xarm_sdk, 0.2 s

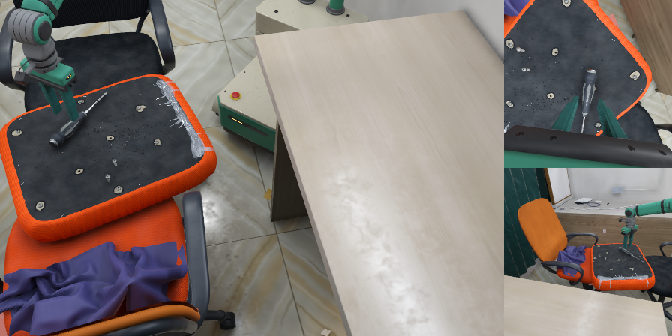R 775 -157 710, 0 0 -100, 13 -99 0, 47. Camera 1284 776 1684, -51 -33 -79, -55 83 1
arm.set_servo_cartesian([775.2, -156.8, 709.7, 179.9, 0.2, 7.2])
arm.set_gripper_position(312)

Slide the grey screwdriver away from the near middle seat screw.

arm.set_servo_cartesian([774.5, -156.6, 684.5, 179.9, 0.2, 7.3])
